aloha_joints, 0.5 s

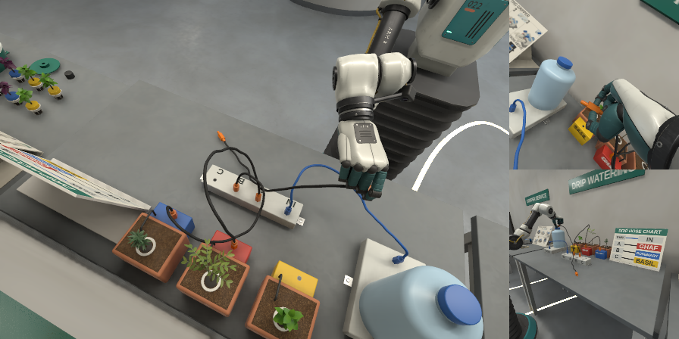R joints 38 -2 104 23 -83 -14, 623 -132 273, 35 23 -91, 82 38 42, 3, tips 19 34 106, 18 58 107, 6 45 62, -10 43 56, -22 42 51. Torso joints 365. Base. Camera 925 -256 681, -53 -16 -83, -41 91 9
[0.666, -0.032, 1.817, 0.401, -1.446, -0.247, 0.03, 0.019, 0.034, 0.106, 0.018, 0.058, 0.107, 0.006, 0.045, 0.062, -0.010, 0.043, 0.056, -0.022, 0.042, 0.051, 0.365, 0.000, 0.000, 0.000]

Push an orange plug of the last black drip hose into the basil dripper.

[0.880, -0.116, 1.232, 0.084, -0.995, -0.653, 0.00, 0.022, 0.060, 0.088, 0.024, 0.034, 0.089, 0.006, 0.045, 0.062, -0.010, 0.043, 0.056, -0.021, 0.041, 0.052, 0.365, 0.000, 0.000, -0.001]
